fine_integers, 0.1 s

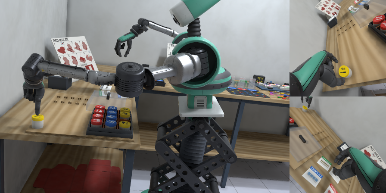R 417 -341 1044, 1 0 -100, 91 41 1, 16, tips 15 31 124, 24 62 125, 6 62 125, -10 40 66, -22 39 59. L 631 298 889, 1 -1 -100, -38 92 -1, 36, tips 15 -11 124, 15 -82 125, 6 -43 74, -10 -40 66, -22 -39 60. Camera 169 1317 1298, 5 -96 -28, -99 -9 13
41682,-34085,104418,16960,26318,102,1613,1462,3119,12421,2371,6233,12536,644,6231,12522,-1003,4014,6610,-2163,3882,5947,63114,29794,88895,-6077,30738,-176,3644,1477,-1126,12441,1476,-8219,12538,648,-4321,7385,-1025,-4004,6591,-2177,-3888,5984

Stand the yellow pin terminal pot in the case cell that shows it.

41674,-34081,104422,16959,26317,104,1620,1466,3184,12425,2374,6171,12542,644,6148,12520,-1006,4019,6626,-2138,3882,5948,63118,29781,88680,-6071,30733,-167,3690,1475,-1136,12442,1482,-8268,12539,650,-4322,7396,-1031,-4006,6596,-2149,-3884,5985
